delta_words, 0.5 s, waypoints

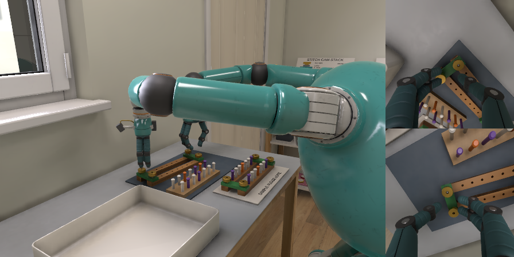R 0 363 1093, 0 100 0, -83 0 -56, 30, tips 0 -24 145, 12 23 147, -12 23 147. L -164 362 930, -1 100 -1, -9 1 100, 30, tips 0 24 145, 12 -23 146, -12 -23 147. Base. Camera 445, -1 27 96, 100 2 0

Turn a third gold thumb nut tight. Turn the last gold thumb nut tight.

R left 9 away 7 ccw 47 close 1t500501500i500500500m500500500 L right 7 near 6 ccw 49 open 1t500499500i500500500m500500500
